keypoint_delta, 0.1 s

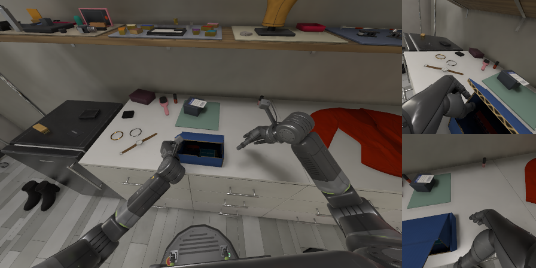R 180 444 363, -63 78 4, 50 37 78, 96, tips 15 -12 123, 21 106 124, 4 107 125, -12 106 121, -28 104 102. L -109 520 409, 39 60 70, 87 0 -49, 0, tips 15 -39 125, 16 -55 126, 7 -44 68, -10 -41 60, -21 -40 55. Base. Head -5 46. Camera 1407, 0 74 68, 100 0 0

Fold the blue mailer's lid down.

R477499554511487461485507465t500500500i500500500m500500500r500500500l500500500 L500501500500499501500499501t499495499i501507498m500500500r500500499l501500500 B500500500
